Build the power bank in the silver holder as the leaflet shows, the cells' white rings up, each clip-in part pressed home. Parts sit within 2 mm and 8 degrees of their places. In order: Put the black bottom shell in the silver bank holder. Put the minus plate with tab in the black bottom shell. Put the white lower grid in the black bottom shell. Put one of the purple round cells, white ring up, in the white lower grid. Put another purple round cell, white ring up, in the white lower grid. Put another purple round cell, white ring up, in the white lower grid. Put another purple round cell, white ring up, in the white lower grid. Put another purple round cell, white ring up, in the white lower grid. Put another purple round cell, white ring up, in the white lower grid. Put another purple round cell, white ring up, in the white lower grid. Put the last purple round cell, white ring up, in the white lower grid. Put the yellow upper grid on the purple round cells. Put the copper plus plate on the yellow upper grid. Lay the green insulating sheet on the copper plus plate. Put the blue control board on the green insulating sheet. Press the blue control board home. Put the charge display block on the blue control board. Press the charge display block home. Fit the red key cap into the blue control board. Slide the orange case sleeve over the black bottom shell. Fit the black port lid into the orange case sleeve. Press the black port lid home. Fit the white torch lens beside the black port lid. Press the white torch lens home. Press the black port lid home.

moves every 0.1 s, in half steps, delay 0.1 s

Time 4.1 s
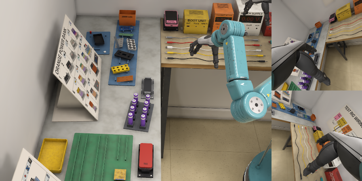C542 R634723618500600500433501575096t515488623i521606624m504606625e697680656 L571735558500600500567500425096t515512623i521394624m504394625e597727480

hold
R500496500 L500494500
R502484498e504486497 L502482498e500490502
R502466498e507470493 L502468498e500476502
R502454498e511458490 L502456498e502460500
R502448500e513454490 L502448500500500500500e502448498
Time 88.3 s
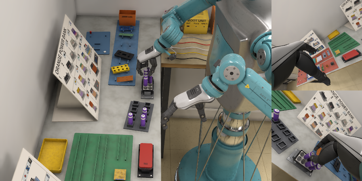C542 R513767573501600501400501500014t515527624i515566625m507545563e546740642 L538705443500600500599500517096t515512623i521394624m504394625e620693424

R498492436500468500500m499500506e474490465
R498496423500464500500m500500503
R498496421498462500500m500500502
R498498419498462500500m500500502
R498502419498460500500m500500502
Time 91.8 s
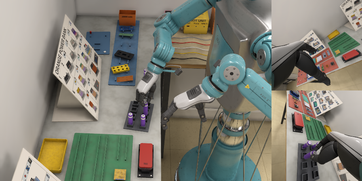C542 R513769533500600500428500431005t515532623i516560625m506543570e536736622 L538705443500600500599500517096t515512623i521394624m504394625e620693424

R519478596i502486495m500500497e508488594
R520482602m500500497
R520488604
R522496602m500500497
R519504596
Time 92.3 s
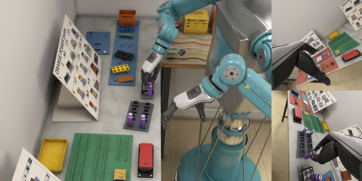C542 R518765560499600499428499431005t515532624i516559625m507544566e542732649 L538705443500600500599500517096t515512623i521394624m504394625e620693424

R510510579m500500497
R500512555
R495508531500500498500
Rm500501499
hold
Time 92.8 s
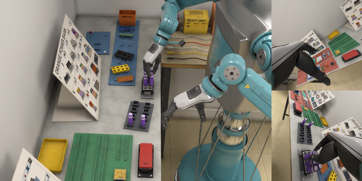C542 R519767573500600499428500431005t515532624i516559625m507544563e549728662 L538705443500600500599500517096t515512623i521394624m504394625e620693424

R500500500502500500500
hold
hold
R497508505498500502500
R495516507497500507500
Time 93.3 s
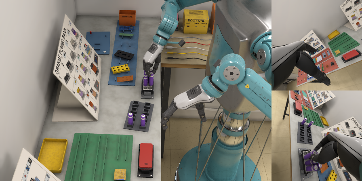C542 R519768573500600499428500431005t515532624i516559625m507545563e549728662 L538705443500600500599500517096t515512623i521394624m504394625e620693424

R495520507
R498518502
R500512500
hold
hold
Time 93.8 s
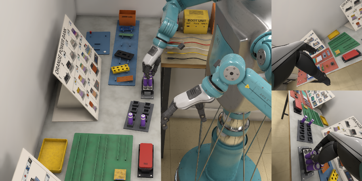C542 R518771574498600499428497431005t515532624i516559625m507545563e551729663 L538705443500600500599500517096t515512623i521394624m504394625e620693424

R500500500t501510497i501490496
R500502500t500504499i500497499
Rt500499500i500501500
Rt500498500i500501500
Rt500498500i500501500
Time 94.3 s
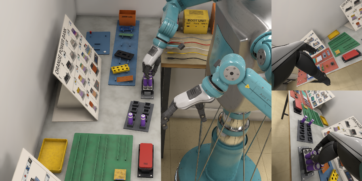C542 R518772574498600499428497431008t515530624i516561625m507545563e551729663 L538705443500600500599500517096t515512623i521394624m504394625e620693424

R500500500t500498500i500502500
R500488500t500497500i500504500
R500474498t500498500i500502500
R494470489500504500500t500495500i499506500m500499504
R490474473500512500500t500497500
R480482448500522500500i500504500m500499508e461522433
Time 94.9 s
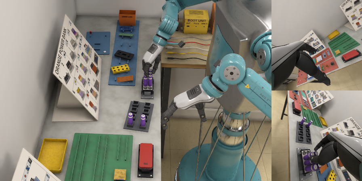C542 R517767572498600499426497433014t515526624i515566625m507544565e548729660 L538705443500600500599500517096t515512623i521394624m504394625e620693424

R470490424500532498500i500502500e454530400
R466492410502536498500
R465492406502538500500m500500502
R465496406500538500500t500500501m500500502
R465500406500538500500
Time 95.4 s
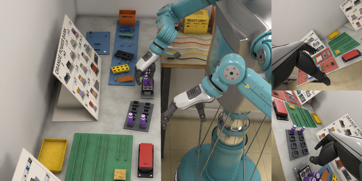C542 R509764551499600500409499458017t515525624i515569625m507543572e538736629 L538705443500600500599500517096t515512623i521394624m504394625e620693424

R464506408500538500500m499500502
R464512408500538500500
R466518412500538500500e501480387
R469520418498534500500e495462400
R476516437498526502500e491458427
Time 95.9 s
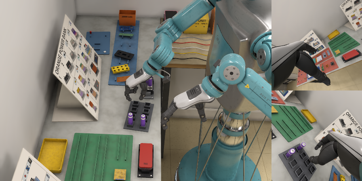C542 R501767529501600500401501488017t515525625i515570625m506543574e537734603 L538705443500600500599500517096t515512623i521394624m504394625e620693424

R484512460498516502500e493466453
R491508483500508502500e497482478
R495504495
R498502500498500500500
R500500500
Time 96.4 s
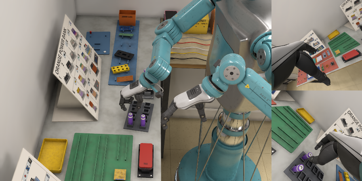C542 R497769520500600500400500502017t515525625i515570625m506543574e536727591 L538705443500600500599500517096t515512623i521394624m504394625e620693424

hold
R500502500
R498518500e496498503
R498534502500500498500e495496505
R498534502e495496505
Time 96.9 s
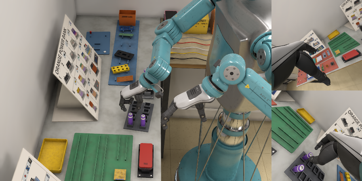C542 R497772520500600500400500502017t515525625i515570625m506543574e535727592 L538705443500600500599500517096t515512623i521394624m504394625e620693424

R500526500t500504500i500498500e499498504
R500516500t500506500i500495500e496496503
R500508500t500506500e494492503
Rt500506500i500495500
Rt500505500i500495500
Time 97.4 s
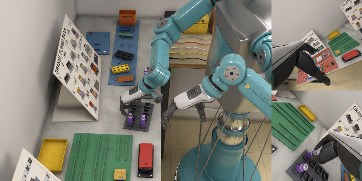C542 R497777520501600499400501502009t515530625i515566625m506543574e534726592 L538705443500600500599500517096t515512623i521394624m504394625e620693424

Rt500505500i500495500
Ri500495500
Rt501506498i501495498
R500498500t501512496i502489496m500500498
R500488500t502517493i503485494m500500497e490486502
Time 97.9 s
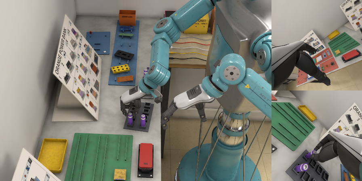C542 R497777520501600499400501502004t515533625i515562626m506543574e534726592 L538705443500600500599500517096t515512623i521394624m504394625e620693424

R500474500t501516494e483472505
R503468508i502485495m500500497e477468512
R509468519m500500497e475466524
R519474548m500500497e471474551
R530476576500500500500e474488579
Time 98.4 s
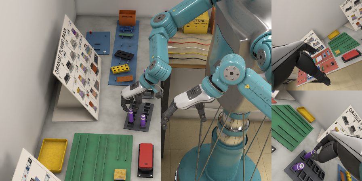C542 R498770523500600499400500502003t515535624i516562625m506543569e528718598 L538705443500600500599500517096t515512623i521394624m504394625e620693424

R537478595t502515495m500500497e480500594
R540478603e489502599
R542486605e497504598
R542492605m500500497e505504596
R540502601e512504593
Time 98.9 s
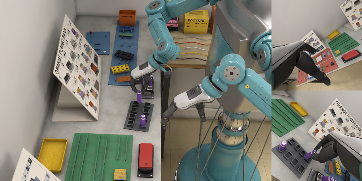C542 R509765548500600499400500502003t515535624i516562625m506543566e526719624 L538705443500600500599500517096t515512623i521394624m504394625e620693424

R535508594e518502588
R519512572m500501499
R503512548
R496508525
hold
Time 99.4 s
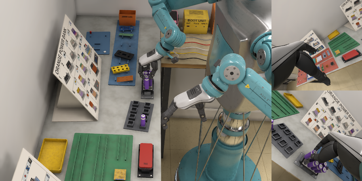C542 R514767568500600499400500502004t515535624i516562625m506544563e530719641 L538705443500600500599500517096t515512623i521394624m504394625e620693424

R498500500502500500500
hold
R500500500
R501506504501500504500
R499514506501500508500
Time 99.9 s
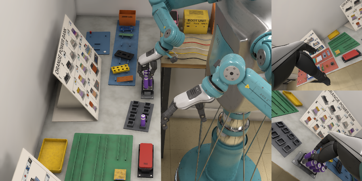C542 R514767568500600500400500502004t515535624i516562625m506544563e530719641 L538705443500600500599500517096t515512623i521394624m504394625e620693424

R499520506
R500522502
R500514500502500502500
hold
R500500500500500500500
